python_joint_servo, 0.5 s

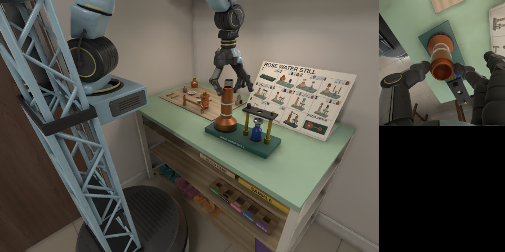R joints 51 21 23 128 -16 32 14, 491 -258 971, 3 -2 -100, 87 -50 3, 47, tips 0 -36 176, 30 94 176, 0 34 178, -30 97 176. Torso joints 520. Base. Camera -203 -708 1285, 60 61 -52, 69 -73 -5
arm.servo_j([0.890, 0.373, 0.403, 2.228, -0.280, 0.554, 0.244])
arm.gripper.move(0.047)
arm.move_thumb(0.000, -0.036, 0.176)
arm.move_index(0.030, 0.094, 0.176)
arm.move_middle(0.000, 0.034, 0.178)
arm.move_ring(-0.030, 0.097, 0.176)
torso.move(0.520)
base.move(0.000, 0.000, 0.000)

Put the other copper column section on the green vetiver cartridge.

arm.servo_j([0.883, 0.380, 0.397, 2.231, -0.286, 0.545, 0.251])
arm.gripper.move(0.032)
arm.move_thumb(0.000, -0.034, 0.175)
arm.move_middle(0.000, 0.030, 0.177)
